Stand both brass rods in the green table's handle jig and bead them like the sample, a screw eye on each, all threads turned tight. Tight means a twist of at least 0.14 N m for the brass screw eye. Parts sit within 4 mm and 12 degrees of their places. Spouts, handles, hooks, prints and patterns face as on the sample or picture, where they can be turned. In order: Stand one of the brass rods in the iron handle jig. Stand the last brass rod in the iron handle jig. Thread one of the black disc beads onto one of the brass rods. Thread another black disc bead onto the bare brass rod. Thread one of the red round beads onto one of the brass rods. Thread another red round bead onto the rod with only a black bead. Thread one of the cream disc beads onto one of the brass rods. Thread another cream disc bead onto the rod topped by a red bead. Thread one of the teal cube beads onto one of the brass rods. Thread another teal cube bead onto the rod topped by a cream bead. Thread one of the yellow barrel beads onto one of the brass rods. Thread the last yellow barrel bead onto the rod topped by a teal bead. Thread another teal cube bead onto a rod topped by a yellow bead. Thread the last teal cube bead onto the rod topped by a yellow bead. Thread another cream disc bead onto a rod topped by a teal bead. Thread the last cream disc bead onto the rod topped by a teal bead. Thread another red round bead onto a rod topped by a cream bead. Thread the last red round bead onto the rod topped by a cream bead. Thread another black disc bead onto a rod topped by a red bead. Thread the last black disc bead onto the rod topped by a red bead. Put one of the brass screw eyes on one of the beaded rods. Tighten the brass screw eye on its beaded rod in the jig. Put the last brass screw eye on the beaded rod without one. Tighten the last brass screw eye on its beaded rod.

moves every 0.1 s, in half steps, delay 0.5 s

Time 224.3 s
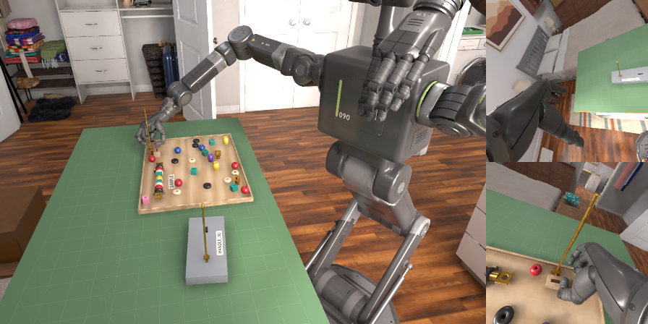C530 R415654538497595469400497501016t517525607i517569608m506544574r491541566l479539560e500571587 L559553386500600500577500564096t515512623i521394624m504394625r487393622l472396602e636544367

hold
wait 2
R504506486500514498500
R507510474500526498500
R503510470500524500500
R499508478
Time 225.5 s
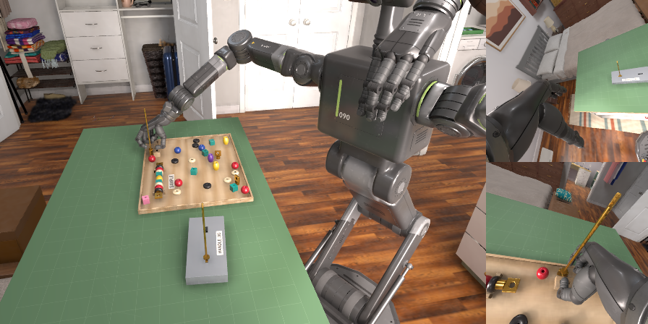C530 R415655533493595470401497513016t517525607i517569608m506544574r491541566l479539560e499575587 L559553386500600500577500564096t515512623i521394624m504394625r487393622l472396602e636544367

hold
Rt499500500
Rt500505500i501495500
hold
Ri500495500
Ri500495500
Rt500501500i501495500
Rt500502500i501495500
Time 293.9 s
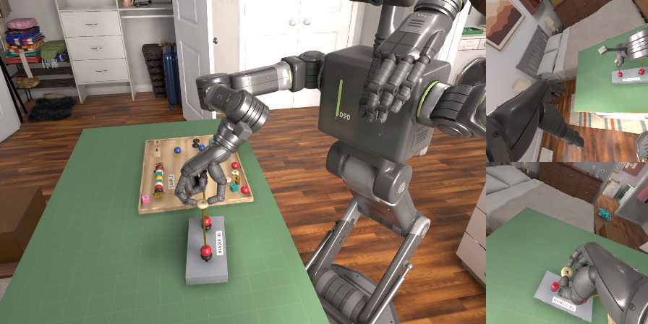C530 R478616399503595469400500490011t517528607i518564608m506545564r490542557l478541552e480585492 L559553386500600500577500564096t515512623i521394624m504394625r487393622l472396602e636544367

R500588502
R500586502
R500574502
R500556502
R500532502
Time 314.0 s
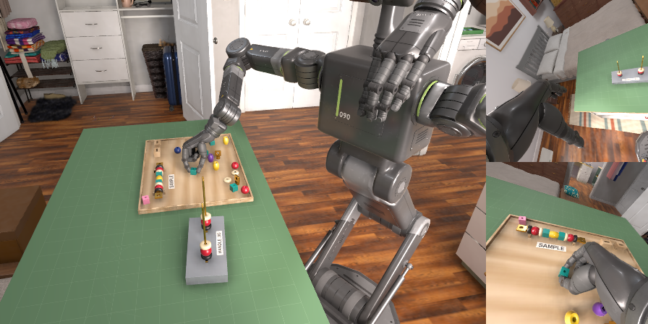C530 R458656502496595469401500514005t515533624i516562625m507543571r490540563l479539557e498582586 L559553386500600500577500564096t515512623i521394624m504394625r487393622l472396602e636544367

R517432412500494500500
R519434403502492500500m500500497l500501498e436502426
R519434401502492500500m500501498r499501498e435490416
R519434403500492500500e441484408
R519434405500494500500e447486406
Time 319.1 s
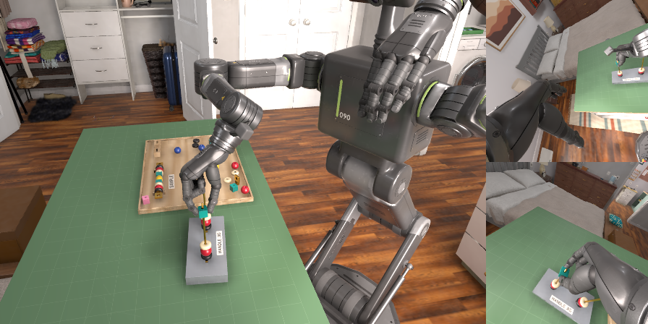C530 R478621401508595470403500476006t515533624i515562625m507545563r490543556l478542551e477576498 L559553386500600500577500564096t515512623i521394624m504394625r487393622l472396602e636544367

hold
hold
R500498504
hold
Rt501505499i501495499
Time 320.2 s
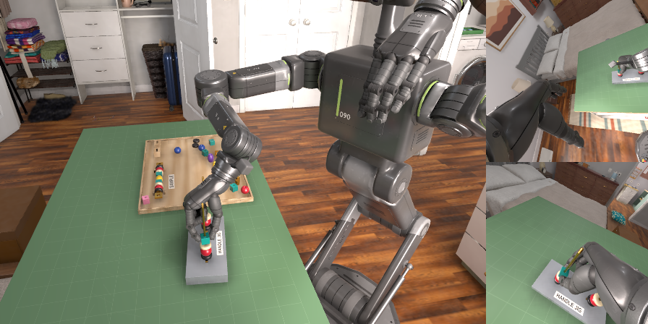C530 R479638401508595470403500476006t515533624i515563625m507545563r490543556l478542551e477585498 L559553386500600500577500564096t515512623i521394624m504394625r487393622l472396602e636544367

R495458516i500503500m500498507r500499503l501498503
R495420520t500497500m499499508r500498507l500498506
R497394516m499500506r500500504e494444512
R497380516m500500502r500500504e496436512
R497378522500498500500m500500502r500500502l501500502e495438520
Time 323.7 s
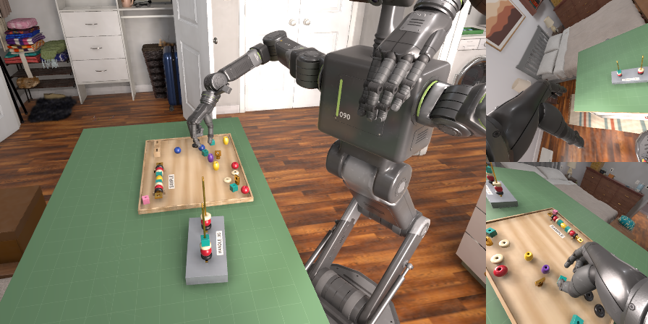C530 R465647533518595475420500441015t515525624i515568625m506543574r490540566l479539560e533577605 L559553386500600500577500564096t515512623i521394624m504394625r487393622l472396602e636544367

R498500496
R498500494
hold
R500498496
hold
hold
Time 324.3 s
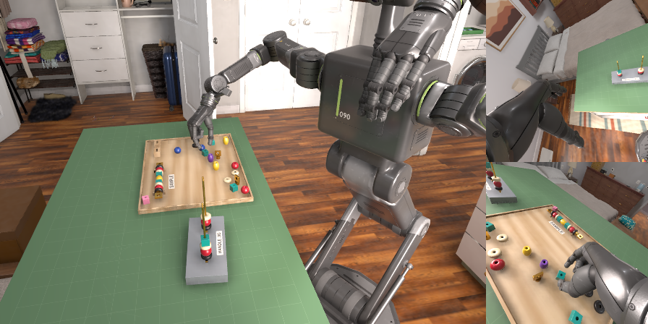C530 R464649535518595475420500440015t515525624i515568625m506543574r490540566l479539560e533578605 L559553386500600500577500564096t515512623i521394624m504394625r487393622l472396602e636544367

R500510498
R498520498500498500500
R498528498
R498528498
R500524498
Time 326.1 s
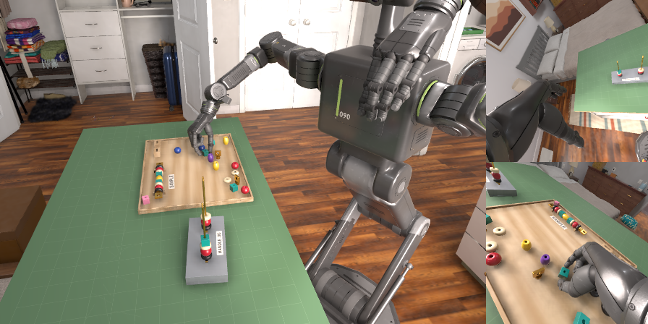C530 R464656534519595475420500440014t515526624i515568625m506543574r490540566l479539560e530579604 L559553386500600500577500564096t515512623i521394624m504394625r487393622l472396602e636544367

Rt501509497i501491497m500500497r500500497l500500498
Rt501512496i502489496m500500497l501500497
Rm500500497r500500497
R498488498t501512497i502489497m500500497r500500497l501500497
R498472498t501511497m500500497r500500497
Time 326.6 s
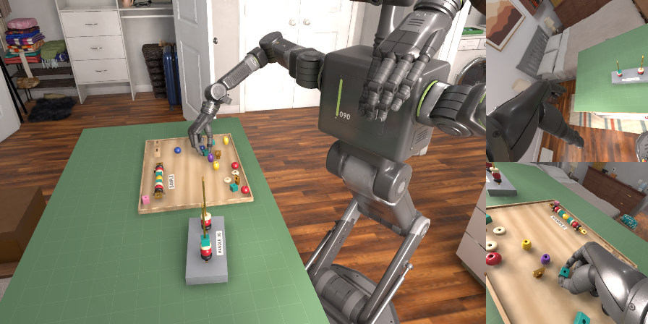C530 R464656534519595475420500440007t515531625i515563626m506543574r490540566l479539560e530579604 L559553386500600500577500564096t515512623i521394624m504394625r487393622l472396602e636544367

R500454486502502500500m500500497r500500497l500500498
R505446466502504500500m500500497r500500497l500500498
R508444438500510500500e486484494
R511446412500514500500m500500497r500501498l500501498e470486489
R511450396500516500500e456498485
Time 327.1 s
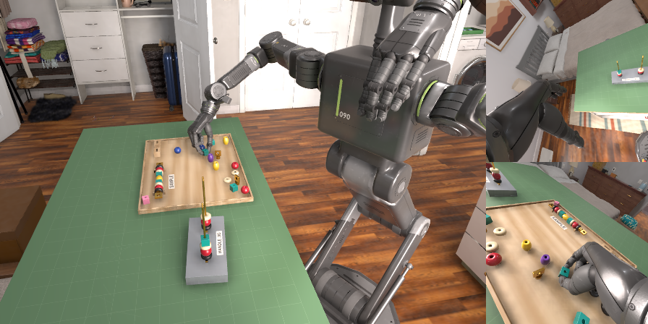C530 R464655534518595475420500440005t515533624i516561625m507544570r490540561l479539556e530579604 L559553386500600500577500564096t515512623i521394624m504394625r487393622l472396602e636544367

R511452390500518500500
R511452390498518498500m500501498r499501499l500501499
R511452392498520500500
R513454394500520500500
R513454392500520500500r500501499l500501499
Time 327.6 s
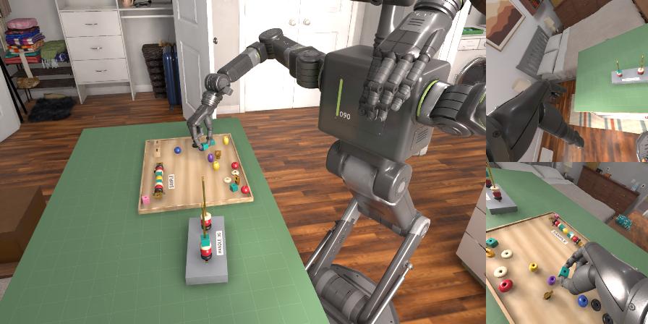C530 R466643522517595475416500445005t515532624i516561626m507544565r491540558l479540553e528575604 L559552386500600500577500564096t515512623i521394624m504394625r487393622l472396602e636544367

R513452390500518500500
R511452390498518500500
R511452390498518500500
R513454392500518498500e406492383
R513454392500518500500
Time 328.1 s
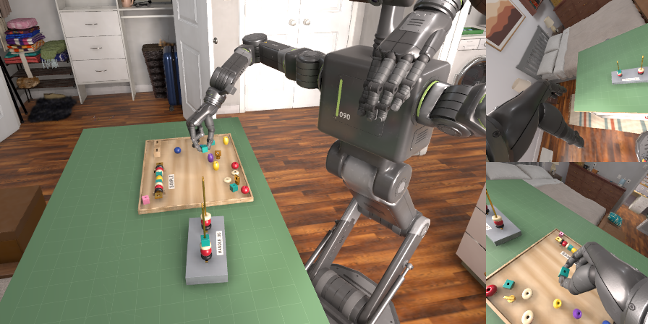C530 R469632496513595472409500458005t515533624i516561626m507545563r490541557l478541551e512578596 L559553386500600500577500564096t515512623i521394624m504394625r487393622l472396602e636544367

R513454394500518500500
R513454394500518500500
R515452392500518500500
R513456396500516500500
R513464400500514500500e482470371
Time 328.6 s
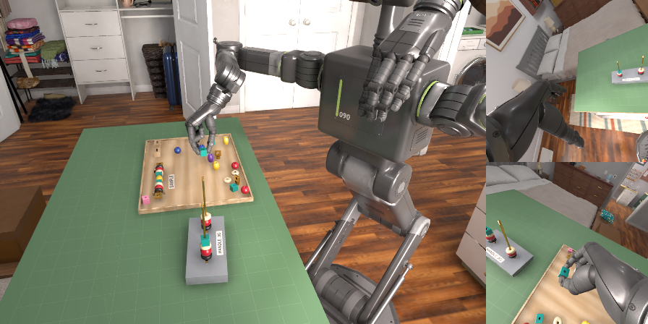C530 R471621470509595470404500472005t515533624i516561626m507545563r490542556l478542551e487579574 L559553386500600500577500564096t515512623i521394624m504394625r487393622l472396602e636544367

R511476414500510500500
R508488432
R505498458500504500500
R503500482
R500500496498500500500
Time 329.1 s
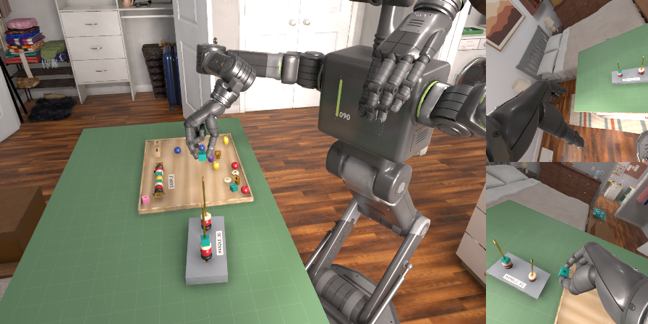C530 R474610445504595470401500487005t515533624i516561626m507545563r490542556l478542551e474574541 L559553386500600500577500564096t515512623i521394624m504394625r487393622l472396602e636544367

hold
hold
hold
hold
R500500504
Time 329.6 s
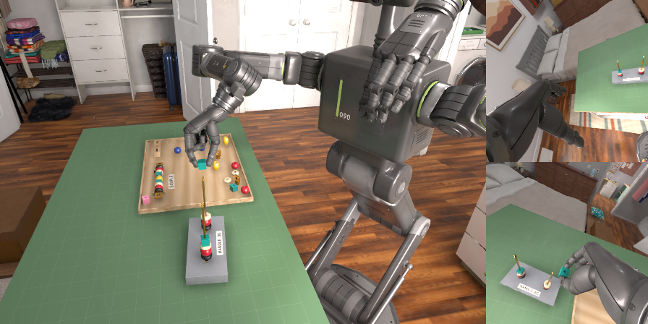C530 R476608432503595470400500491005t515533624i516561626m507545563r490542556l478542551e472571523 L559553386500600500577500564096t515512623i521394624m504394625r487393622l472396602e636544367

R500500506
hold
hold
hold
R500500486500494500500
R501502472500488500500
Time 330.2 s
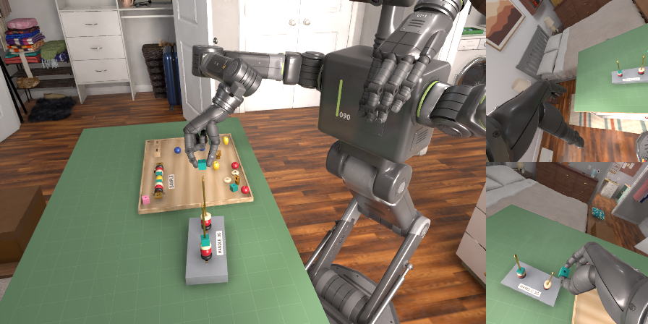C530 R476608432503595469400500490005t515533624i516561626m507545563r490542556l478542551e472571524 L559553386500600500577500564096t515512623i521394624m504394625r487393622l472396602e636544367

R503504468500482500500
R503506476500482500500
R500508488
R500510498
R498512502
R500514504
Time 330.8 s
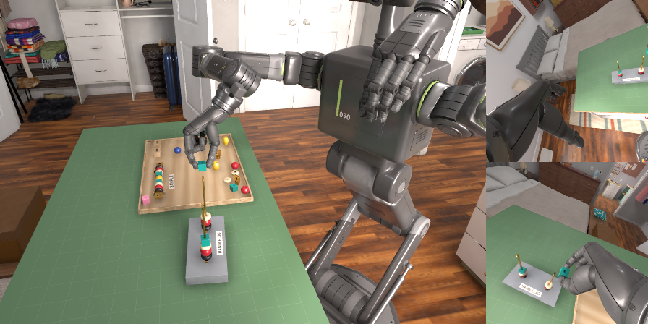C530 R476608430504595469401500487005t515533624i516561626m507545563r490542556l478542551e472572523 L559553386500600500577500564096t515512623i521394624m504394625r487393622l472396602e636544367

R500510502
hold
hold
hold
R500518502
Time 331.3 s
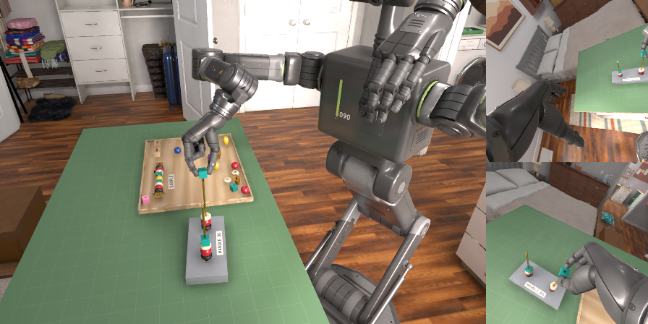C530 R476611427507595470402500479005t515533624i516561626m507545563r490542556l478542551e472573522 L559553386500600500577500564096t515512623i521394624m504394625r487393622l472396602e636544367

R500538502
R500564502e500526500
R498574502t502511497r500501500e500530500
R498582502e500534502
R500582504
R500568502
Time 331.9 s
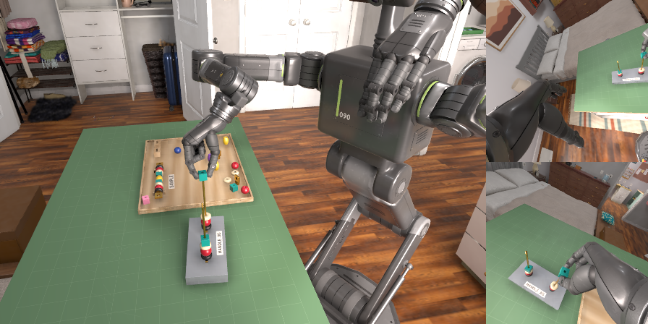C530 R476613427506595470402500479005t515533624i516561626m507545563r490542556l478542551e472575522 L559553386500600500577500564096t515512623i521394624m504394625r487393622l472396602e636544367

R500554502
R500528502
R500510502
hold
hold
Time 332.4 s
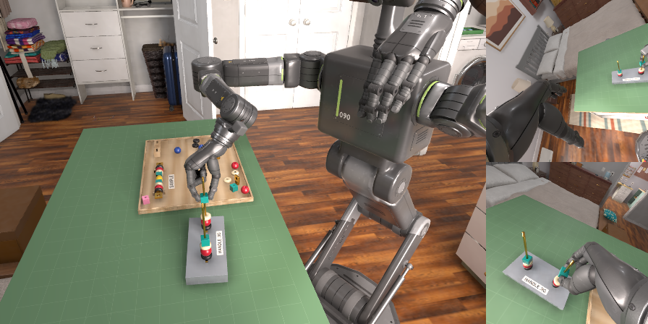C530 R476631427507595470402500479006t516532624i516561626m507545563r490543556l478542551e472582522 L559553386500600500577500564096t515512623i521394624m504394625r487393622l472396602e636544367

R500500502t501505499i501494498
R500502502t500499500i500499500
R500504502i500501500
R500504502t500499500i500502500
R500504502t500499500i500502500
R498502506t500498500i500503500
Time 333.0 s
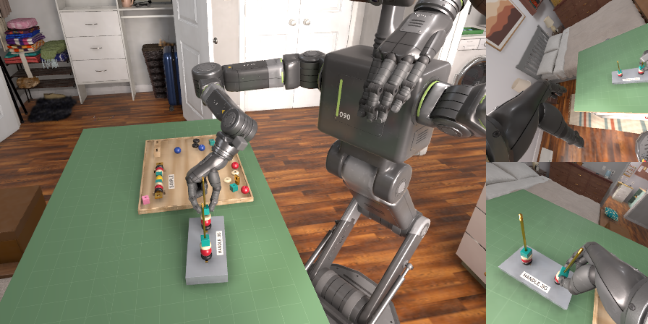C530 R476638427507595470402500479006t516532624i516561626m507545563r490543556l478542551e472587522 L559553386500600500577500564096t515512623i521394624m504394625r487393622l472396602e636544367

R493486522t500493500i500506500m500499504r500499504l500499503
R491472546500498500500i499506500m500498507
R488468574500494500500m500498507r500497504l501498506e499476580
R489478596500490500500m500500506r500499505l500499503e507480606
R493494608500486500500m500500502r500499505l500500503e516486625
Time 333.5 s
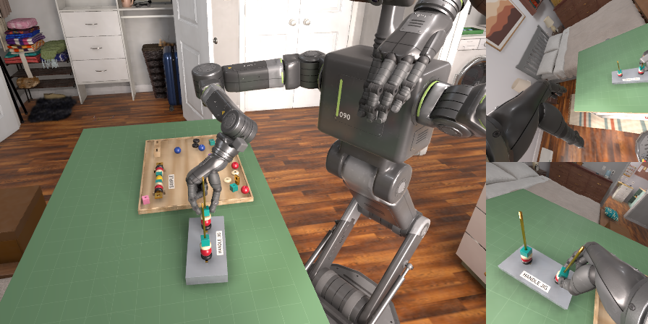C530 R476639427507595470402500479009t516530624i516564626m507545563r490543556l478542551e473587522 L559553386500600500577500564096t515512623i521394624m504394625r487393622l472396602e636544367

R498506612500480500500m500500502r500500504l500500502
R500514612500478500500m499500502
R502514612500476500500
R503516610500476498500r500500501l501500501
R503516610502476498500m500501501
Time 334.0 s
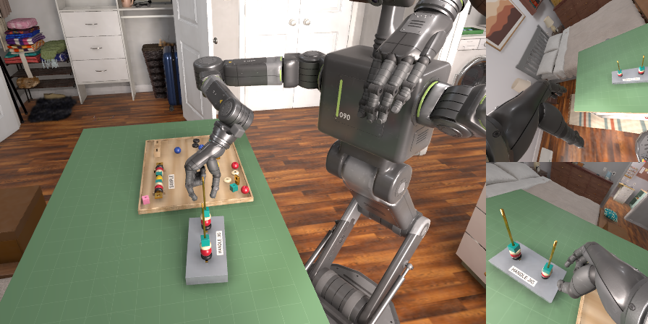C530 R474635439507595470403500476018t516524624i515571626m507543571r490540562l478540556e473584536 L559553386500600500577500564096t515512623i521394624m504394625r487393622l472396602e636544367

R501516610502478500500
R501514610500478500500l500499501
R501514608500478500500
R501514610500476500500
R501518604500478500500
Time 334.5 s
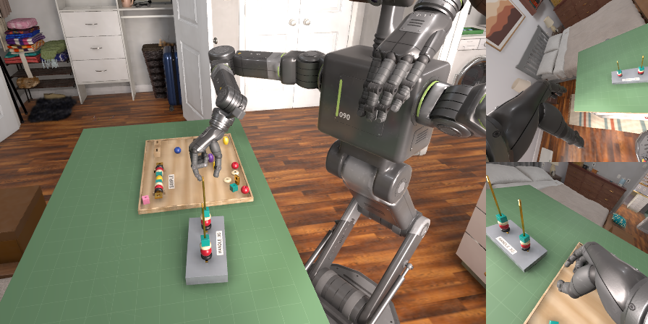C530 R475637465512595472409500459018t516523624i515571626m506543573r490540566l478540558e484583568 L559553386500600500577500564096t515512623i521394624m504394625r487393622l472396602e636544367

R499522596500480500500e584482551
R498532576502486500500
R498538552
R499530526502496500500
hold
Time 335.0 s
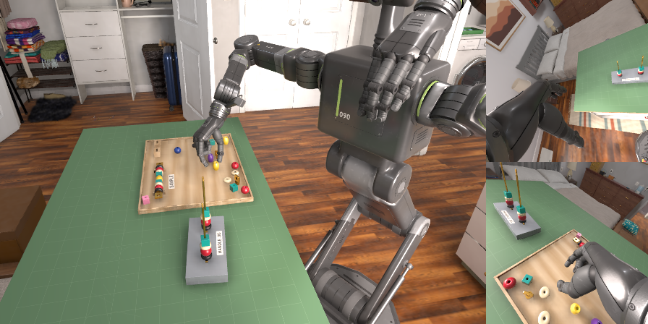C530 R476641492517595475418500443019t516523624i515571626m506543574r490540566l479539560e507578593 L559553386500600500577500564096t515512623i521394624m504394625r487393622l472396602e636544367

R498500500
hold
hold
R500510496500500498500
R500520494
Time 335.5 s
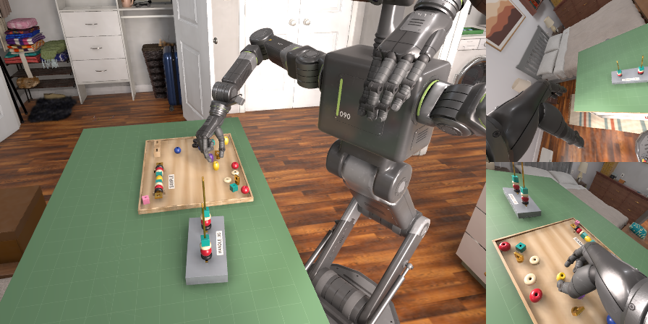C530 R476648509520595477424500435019t516523624i515571626m506543574r490540566l479539560e520575600 L559553386500600500577500564096t515512623i521394624m504394625r487393622l472396602e636544367

R500528496
R498528498
R498524498
R498516498
R500510498
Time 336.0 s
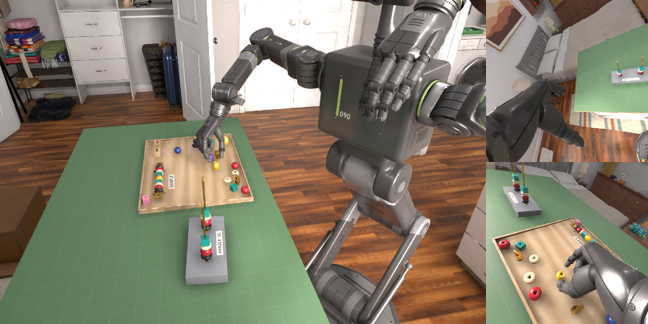C530 R476649509520595477424500435019t516523624i515571626m506543574r490540566l479539560e520575600 L559553386500600500577500564096t515512623i521394624m504394625r487393622l472396602e636544367

hold
hold
hold
hold
R498498498
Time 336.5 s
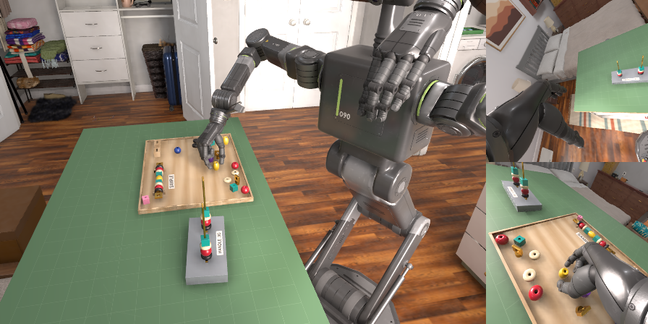C530 R476655509520595477424500435019t516523624i515571626m506543574r490540566l479539560e517575599 L559553386500600500577500564096t515512623i521394624m504394625r487393622l472396602e636544367

R498498496
R498498494
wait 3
Rt500503500i500496500
Rt499505500i500494500
Ri500493500
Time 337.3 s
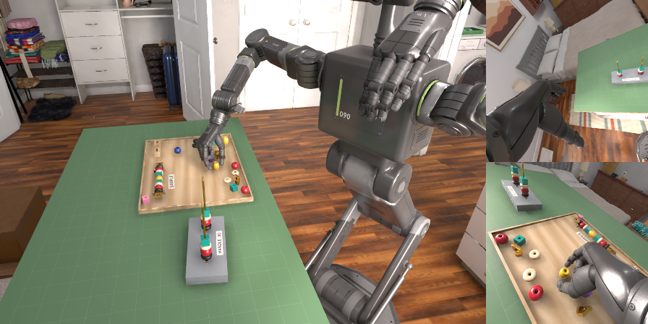C530 R476655509520595477424500435019t516523624i515571626m506543574r490540566l479539560e516576598 L559553386500600500577500564096t515512623i521394624m504394625r487393622l472396602e636544367

Rt499504500i500493500
Rt500504500i500493500
Rt500504500
Rt501503499i501495498r500500499
Rt501508498i502491497m500500498r500500497l500501498
R498498498t501512496i502488495m500500497l501500497
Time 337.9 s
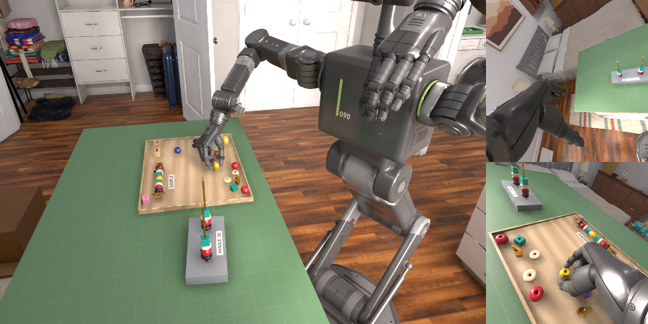C530 R476655508520595477424500435012t515527624i515566626m506543574r490540566l479539560e516576598 L559553386500600500577500564096t515512623i521394624m504394625r487393622l472396602e636544367

R498482498i501489496m500500497r500500497l501501497
R500462496t501513497i501489497m500500497r500500497l501501497
R503442478500504500500i502489497m500500497r500500497
R507432454500508500500t501513497m500500497r500500497l500500498
R514428424500514500500
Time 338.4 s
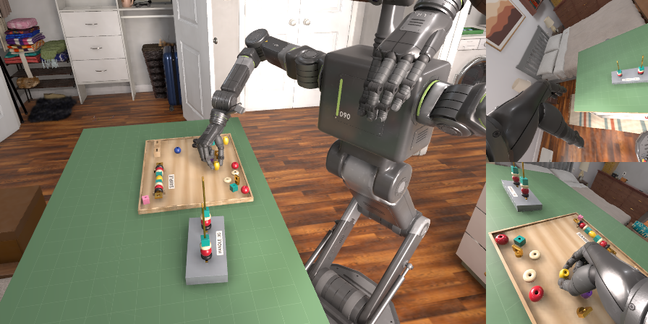C530 R476655508520595477424500435009t515528625i516561626m506544574r490540565l478539559e516576598 L559553386500600500577500564096t515512623i521394624m504394625r487393622l472396602e636544367

R519432409500518500500m500500497r500501497l500500498
R519434399500520500500
R519432399500520500500m500500497l500501498
R519432399500520500500m500500497r499501498
R521432399500520500500
